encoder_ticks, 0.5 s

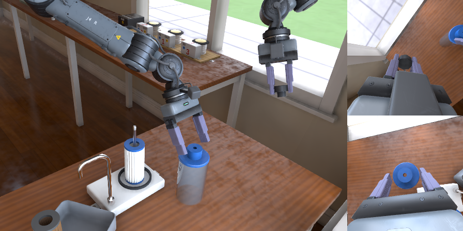R joints 39 11 -94 80 -15 -43 -112, 398 124 982, 39 40 -83, 72 -70 0, 76. L joints 70 80 -130 135 -4 -63 78, 309 345 1118, 50 17 -85, -24 -91 -33, 34. Torso joints 726. Base. Camera 1053 73 1470, -85 -1 -53, -5 100 6
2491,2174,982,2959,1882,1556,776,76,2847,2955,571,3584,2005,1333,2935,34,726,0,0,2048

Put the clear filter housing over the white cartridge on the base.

2488,2148,974,2904,1896,1584,769,76,2847,2955,570,3584,2005,1334,2934,1,726,0,0,2048
